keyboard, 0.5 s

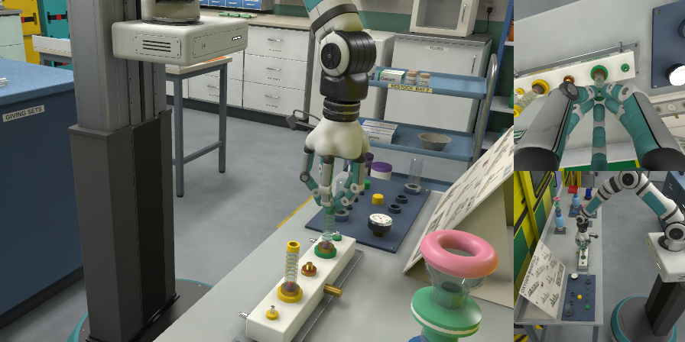R 146 371 798, 0 100 0, 99 0 -11, 16, tips 0 -16 147, 15 -5 147, 9 13 147, -10 13 147, -15 -5 147. Base. Camera 515, 2 38 93, 100 -4 0

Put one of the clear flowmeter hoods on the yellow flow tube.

> d6 r8 w21 k2 q7 l1 z9 thumb 0 -6 0 index 4 -2 0 middle 3 4 0 ring -2 4 0 little -5 -1 0
